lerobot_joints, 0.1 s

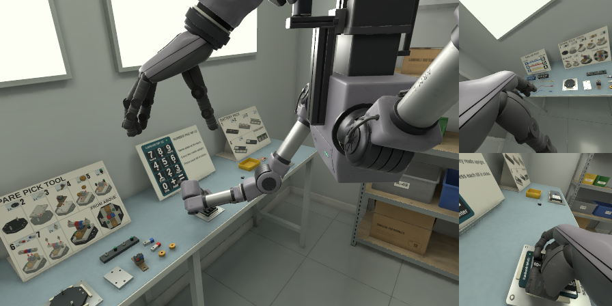R joints 25 -4 51 -45 -93 151, 507 -373 21, 29 -32 -90, -72 -70 1, 9, tips 16 30 107, 22 64 109, 5 44 74, -11 40 66, -27 38 59. L joints 12 142 108 -46 52 -166, 411 317 631, 0 0 -100, -100 0 0, 96, tips 15 12 123, 26 -105 124, 5 -106 125, -16 -106 122, -40 -102 103. Torso joints 609. Base. Camera 305 742 759, 5 -92 -39, -100 -4 -3
{"right_j1.pos": 24.8, "right_j2.pos": -4.2, "right_j3.pos": 51.3, "right_j4.pos": -45.4, "right_j5.pos": -93.1, "right_j6.pos": 151.1, "right_grip.pos": 9, "right_thumb_x.pos": 16.4, "right_thumb_y.pos": 30.0, "right_thumb_z.pos": 107.3, "right_index_x.pos": 22.5, "right_index_y.pos": 64.4, "right_index_z.pos": 109.1, "right_middle_x.pos": 5.0, "right_middle_y.pos": 43.7, "right_middle_z.pos": 74.1, "right_ring_x.pos": -11.3, "right_ring_y.pos": 40.3, "right_ring_z.pos": 65.5, "right_little_x.pos": -27.1, "right_little_y.pos": 37.6, "right_little_z.pos": 59.1, "left_j1.pos": 12.3, "left_j2.pos": 142.0, "left_j3.pos": 108.3, "left_j4.pos": -45.5, "left_j5.pos": 51.6, "left_j6.pos": -165.7, "left_grip.pos": 100, "left_thumb_x.pos": 15.0, "left_thumb_y.pos": 12.0, "left_thumb_z.pos": 123.1, "left_index_x.pos": 25.9, "left_index_y.pos": -105.4, "left_index_z.pos": 124.4, "left_middle_x.pos": 5.0, "left_middle_y.pos": -106.2, "left_middle_z.pos": 125.3, "left_ring_x.pos": -16.1, "left_ring_y.pos": -106.4, "left_ring_z.pos": 121.7, "left_little_x.pos": -39.7, "left_little_y.pos": -102.0, "left_little_z.pos": 103.2, "t1.pos": 609.1, "forward.pos": 0.0, "left.pos": 0.0, "turn_left.pos": 0.0}

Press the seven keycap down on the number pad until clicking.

{"right_j1.pos": 24.6, "right_j2.pos": -4.2, "right_j3.pos": 52.5, "right_j4.pos": -45.7, "right_j5.pos": -94.5, "right_j6.pos": 150.0, "right_grip.pos": 16, "right_thumb_x.pos": 13.7, "right_thumb_y.pos": 24.5, "right_thumb_z.pos": 112.3, "right_index_x.pos": 22.3, "right_index_y.pos": 64.6, "right_index_z.pos": 109.2, "right_middle_x.pos": 5.0, "right_middle_y.pos": 43.7, "right_middle_z.pos": 73.4, "right_ring_x.pos": -11.4, "right_ring_y.pos": 40.3, "right_ring_z.pos": 65.6, "right_little_x.pos": -27.4, "right_little_y.pos": 37.6, "right_little_z.pos": 58.7, "left_j1.pos": 12.4, "left_j2.pos": 142.1, "left_j3.pos": 108.2, "left_j4.pos": -45.4, "left_j5.pos": 51.7, "left_j6.pos": -165.8, "left_grip.pos": 100, "left_thumb_x.pos": 15.0, "left_thumb_y.pos": 11.9, "left_thumb_z.pos": 123.1, "left_index_x.pos": 25.9, "left_index_y.pos": -105.4, "left_index_z.pos": 124.4, "left_middle_x.pos": 5.0, "left_middle_y.pos": -106.2, "left_middle_z.pos": 125.3, "left_ring_x.pos": -16.1, "left_ring_y.pos": -106.4, "left_ring_z.pos": 121.6, "left_little_x.pos": -39.7, "left_little_y.pos": -102.0, "left_little_z.pos": 103.2, "t1.pos": 608.7, "forward.pos": 0.0, "left.pos": 0.0, "turn_left.pos": 0.0}
